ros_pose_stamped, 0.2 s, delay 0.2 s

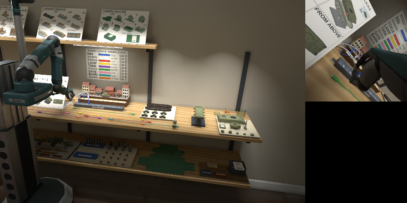R 151 445 100, 21 33 -92, 3 94 35, 2, tips 18 35 107, 19 58 108, 6 45 63. Base. Camera 1107 -1372 822, -12 93 -35, 99 15 4
pose: {position: {x: 0.1515, y: 0.4446, z: 0.1002}, orientation: {x: 0.035, y: 0.979, z: 0.174, w: 0.099}}
gripper: {position: 0.0016}
thumb: {thumb_x: 0.0175, thumb_y: 0.0346, thumb_z: 0.1065}
index: {index_x: 0.0187, index_y: 0.0576, index_z: 0.1079}
middle: {middle_x: 0.0063, middle_y: 0.0448, middle_z: 0.0626}
base: {forward: 0.0000, left: 0.0000, turn_left: 0.000}

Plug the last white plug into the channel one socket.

pose: {position: {x: 0.1558, y: 0.4734, z: 0.1250}, orientation: {x: 0.212, y: 0.956, z: 0.188, w: -0.074}}
gripper: {position: 0.0000}
thumb: {thumb_x: 0.0195, thumb_y: 0.0406, thumb_z: 0.1035}
index: {index_x: 0.0197, index_y: 0.0526, index_z: 0.1049}
middle: {middle_x: 0.0063, middle_y: 0.0448, middle_z: 0.0625}
